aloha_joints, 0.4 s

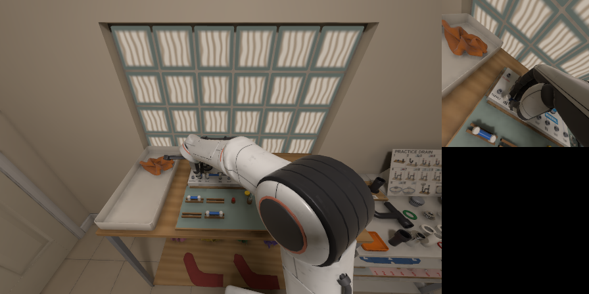R joints -42 16 102 -43 41 44, 566 392 115, -2 -1 -100, 98 18 -2, 5, tips 22 56 174, 33 83 176, 10 82 176, -14 60 80, -31 59 72. Torso joints 494. Base. Camera 27 175 697, 80 15 -58, 19 -98 0
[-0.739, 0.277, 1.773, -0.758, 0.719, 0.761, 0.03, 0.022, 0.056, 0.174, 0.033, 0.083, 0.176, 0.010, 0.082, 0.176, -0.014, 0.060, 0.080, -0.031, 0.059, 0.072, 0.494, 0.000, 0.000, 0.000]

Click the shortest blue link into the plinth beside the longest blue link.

[-0.747, 0.361, 1.673, -0.760, 0.717, 0.763, 0.00, 0.025, 0.086, 0.161, 0.031, 0.068, 0.171, 0.008, 0.067, 0.169, -0.014, 0.061, 0.080, -0.030, 0.059, 0.072, 0.494, 0.000, 0.000, 0.000]
